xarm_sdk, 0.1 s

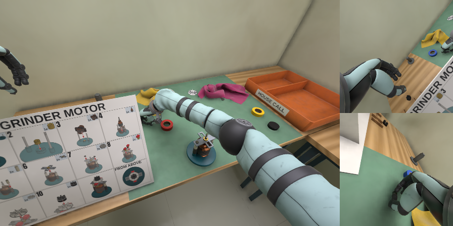R 642 51 -4, 0 1 -100, 46 89 1, 1, tips 15 29 90, 15 47 90, 6 37 59. L 483 308 327, 0 0 -100, -99 -12 0, 23, tips 13 -22 104, 20 -57 105, 5 -57 106. Base. Camera 175 -7 507, 72 -8 -69, -10 -99 2
right.set_servo_cartesian([641.5, 50.8, -3.7, 179.7, -0.3, 152.5])
right.set_gripper_position(8)
right.move_thumb(14.6, 28.8, 89.5)
right.move_index(15.5, 47.5, 90.3)
right.move_middle(5.7, 36.9, 58.7)
left.set_servo_cartesian([483.1, 307.8, 326.9, 180.0, 0.1, -83.1])
left.set_gripper_position(239)
left.move_thumb(12.8, -21.7, 104.1)
left.move_index(20.1, -57.0, 105.1)
left.move_middle(4.9, -57.0, 105.6)
base.move(0.0, 0.0, 0.0)

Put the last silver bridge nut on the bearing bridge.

right.set_servo_cartesian([641.4, 49.7, -5.9, 179.9, -0.3, 152.4])
right.set_gripper_position(0)
right.move_thumb(15.6, 37.7, 85.5)
right.move_index(16.4, 40.4, 86.4)
right.move_middle(5.7, 36.9, 56.0)
left.set_servo_cartesian([483.5, 307.6, 326.8, 180.0, 0.1, -83.1])
left.move_index(20.0, -56.9, 105.0)
left.move_middle(4.9, -57.1, 105.5)
base.move(0.0, -0.1, 0.0)
